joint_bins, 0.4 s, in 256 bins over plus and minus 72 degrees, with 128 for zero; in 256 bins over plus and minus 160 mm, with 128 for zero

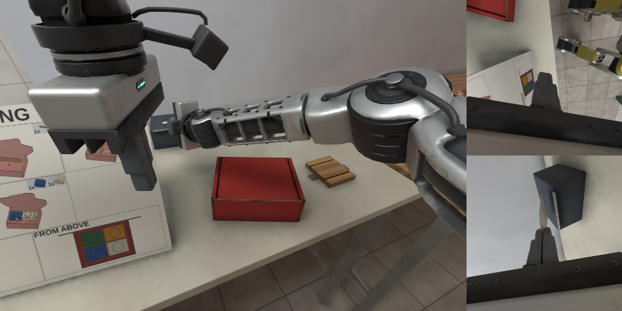R joints 98 -4 -119 63 18 -24 19, 653 161 127, 78 55 -31, -31 -9 -95, 0. L joints 141 35 -107 118 -48 85 -15, 306 102 230, 0 0 -100, -100 1 0, 0. Torso joints 303. Base. Head 0 36. Camera 127 0 392, 81 0 -59, 0 -100 0

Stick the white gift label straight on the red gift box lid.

135 157 129 186 114 91 136 1 122 120 126 114 124 129 121 0 127 128 128 128 128 128
